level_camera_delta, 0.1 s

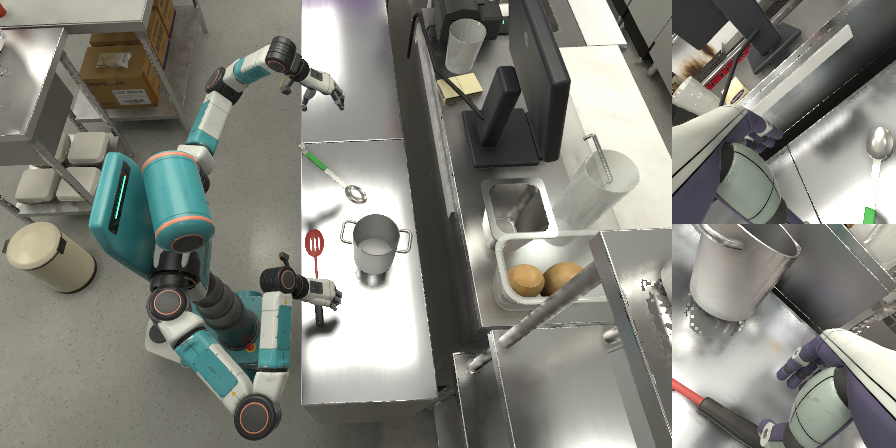R -69 1263 427, 0 100 0, 100 0 7, 45, tips 15 16 122, 21 77 123, 4 76 123, -12 77 120, -28 80 107. L -65 1047 959, 0 100 0, -100 0 -4, 93, tips 15 10 122, 21 -103 119, 4 -105 123, -13 -106 119, -28 -102 98. Camera 1358, -2 88 47, 100 2 0

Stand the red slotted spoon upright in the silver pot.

R484532499500499500496t500502500i500501500m500501500r500500500l500500500 L500500500
